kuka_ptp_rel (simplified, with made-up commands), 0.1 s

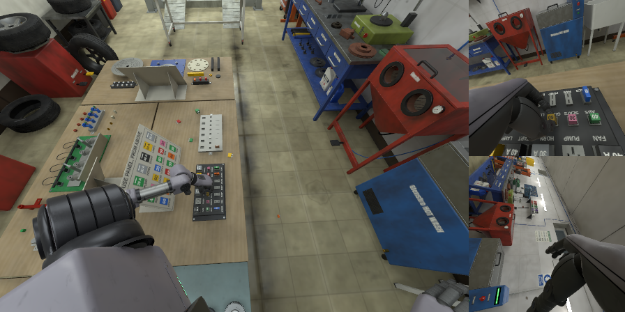R joints -11 52 135 154 46 -163, 509 -376 1269, 72 -62 -30, 67 53 52, 96, tips 15 -12 123, 26 105 124, 5 106 125, -16 106 122, -40 102 103. L joints -37 33 112 49 -43 -7, 239 335 904, -19 -25 -95, -96 25 13, 0, tips 15 -36 124, 21 -56 125, 5 -45 63, -12 -43 56, -28 -40 51. Torso joints 667. Base. Camera 201 51 1763, 31 38 -87, 78 -63 0

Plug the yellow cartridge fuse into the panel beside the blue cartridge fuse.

L: SET_thumb({thumb_x -0.1, thumb_y -3.7, thumb_z -1.7})
L: SET_index({index_x -1.0, index_y 3.0, index_z -1.0})
